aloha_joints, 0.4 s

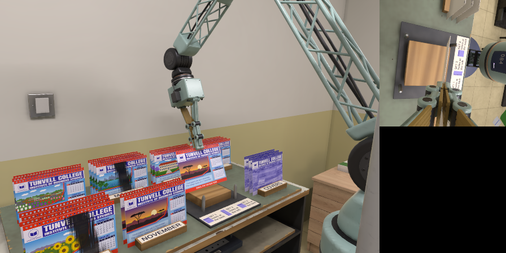R joints -6 29 107 3 67 94, 608 77 231, -39 1 -92, -92 0 39, 0. Torso joints 157. Camera -147 731 498, 76 -62 -20, -63 -78 2
[-0.106, 0.510, 1.866, 0.051, 1.165, 1.647, 0.00, 0.157]

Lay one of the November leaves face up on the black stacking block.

[-0.069, 0.571, 1.867, 0.034, 1.190, 1.618, 0.00, 0.157]
